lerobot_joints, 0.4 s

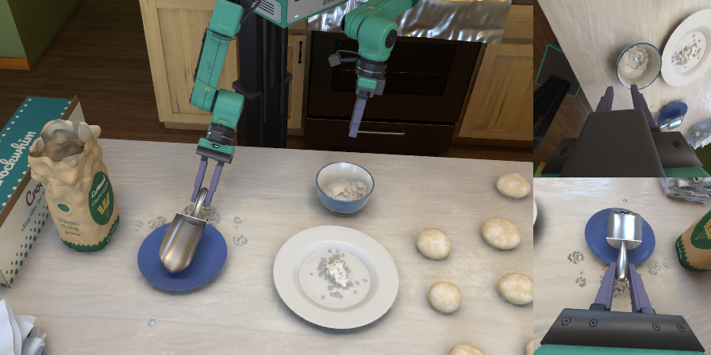R joints -56 144 -40 119 -3 -46 13, 316 -543 71, 33 -65 -69, -82 -56 13, 21. L joints 87 -4 -93 80 85 -72 125, 446 -183 176, 6 -25 -97, 63 -74 23, 32. Torso joints 920. Camera 1073 -993 966, -55 47 -69, 65 76 0
{"right_j1.pos": -55.5, "right_j2.pos": 144.2, "right_j3.pos": -40.4, "right_j4.pos": 118.8, "right_j5.pos": -3.2, "right_j6.pos": -45.7, "right_j7.pos": 12.5, "right_grip.pos": 27, "left_j1.pos": 87.0, "left_j2.pos": -4.1, "left_j3.pos": -93.0, "left_j4.pos": 80.5, "left_j5.pos": 85.0, "left_j6.pos": -71.7, "left_j7.pos": 124.8, "left_grip.pos": 40, "t1.pos": 919.7}

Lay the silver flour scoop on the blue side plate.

{"right_j1.pos": -58.4, "right_j2.pos": 142.4, "right_j3.pos": -38.2, "right_j4.pos": 118.8, "right_j5.pos": -0.3, "right_j6.pos": -50.5, "right_j7.pos": 9.0, "right_grip.pos": 0, "left_j1.pos": 87.1, "left_j2.pos": -4.1, "left_j3.pos": -92.9, "left_j4.pos": 80.5, "left_j5.pos": 85.1, "left_j6.pos": -71.8, "left_j7.pos": 124.8, "left_grip.pos": 40, "t1.pos": 918.8}
